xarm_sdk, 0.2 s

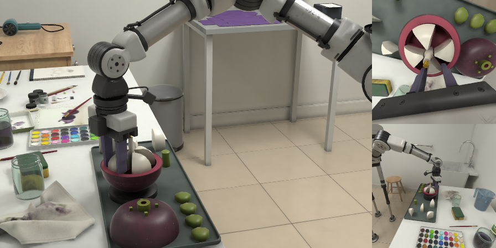R 826 50 92, 0 0 -100, -66 75 0, 37. Camera 694 1032 568, -2 -93 -37, -100 2 -1
arm.set_servo_cartesian([826.2, 49.6, 91.7, 180.0, 0.2, -138.7])
arm.set_gripper_position(287)

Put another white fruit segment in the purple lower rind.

arm.set_servo_cartesian([826.2, 48.6, 91.7, 180.1, 0.2, -138.6])
arm.set_gripper_position(403)
